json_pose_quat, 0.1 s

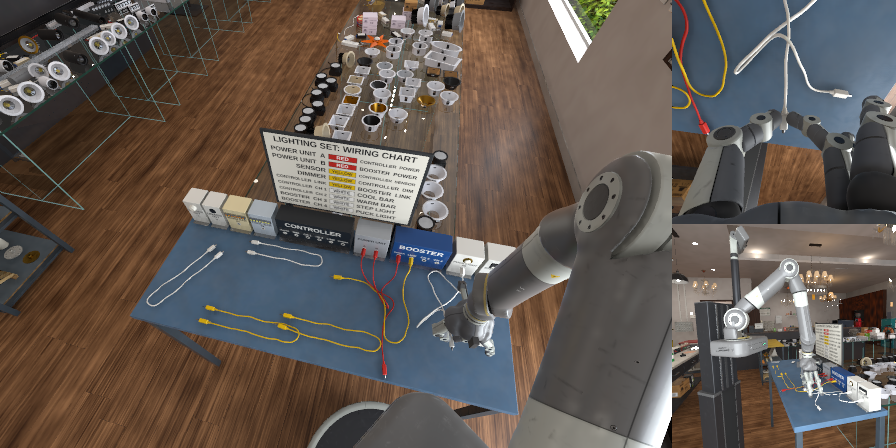R 395 173 91, -3 -2 -100, 68 -73 0, 5, tips 0 -15 175, 30 108 170, 0 13 177, -30 97 175. Base. Head 48 54. Camera -12 211 968, 39 44 -81, 75 -67 0
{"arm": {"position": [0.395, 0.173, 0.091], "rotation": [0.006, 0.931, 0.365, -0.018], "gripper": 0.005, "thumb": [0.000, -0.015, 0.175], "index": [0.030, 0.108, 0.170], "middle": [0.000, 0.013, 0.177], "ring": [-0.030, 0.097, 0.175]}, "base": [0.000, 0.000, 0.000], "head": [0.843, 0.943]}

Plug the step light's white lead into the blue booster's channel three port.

{"arm": {"position": [0.402, 0.186, 0.104], "rotation": [0.031, 0.880, 0.474, -0.008], "gripper": 0.000, "thumb": [0.000, 0.006, 0.164], "middle": [0.000, -0.018, 0.159], "ring": [-0.030, 0.096, 0.176]}}
